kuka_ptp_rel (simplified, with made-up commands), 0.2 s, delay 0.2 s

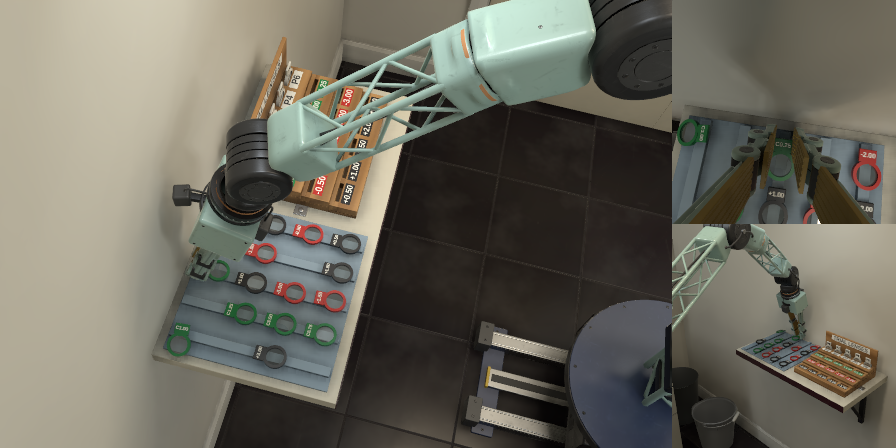R joints -15 57 72 -5 33 18, 1067 263 35, 31 4 -95, 1 -100 -3, 22. Torso joints 170. Base. Camera 784 750 1146, 7 -48 -87, -97 -24 6

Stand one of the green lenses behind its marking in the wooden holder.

PTP_REL {A1 1.13, A2 -3.21, A3 9.32, A4 -1.96, A5 -13.78, A6 1.24}
GRIP(12.6)
